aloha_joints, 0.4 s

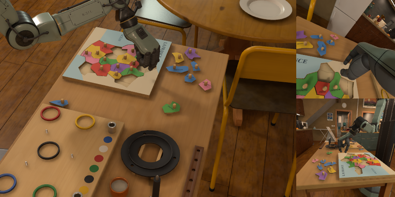R joints -33 22 79 -34 -87 67, 636 236 74, 0 1 -100, 81 -59 0, 8, tips 19 37 148, 21 76 150, 8 52 87, -14 48 79. Torso joints 682. Base. Camera 690 -954 1019, -2 73 -68, 100 7 4
[-0.579, 0.391, 1.374, -0.593, -1.511, 1.164, 0.07, 0.019, 0.037, 0.148, 0.021, 0.076, 0.150, 0.008, 0.052, 0.087, -0.014, 0.048, 0.079, 0.682, 0.000, 0.000, 0.000]

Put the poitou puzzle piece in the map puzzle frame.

[-0.340, 0.344, 1.444, -0.338, -1.233, 0.568, 0.07, 0.019, 0.037, 0.148, 0.021, 0.076, 0.150, 0.008, 0.052, 0.089, -0.014, 0.049, 0.079, 0.682, 0.000, 0.000, 0.000]
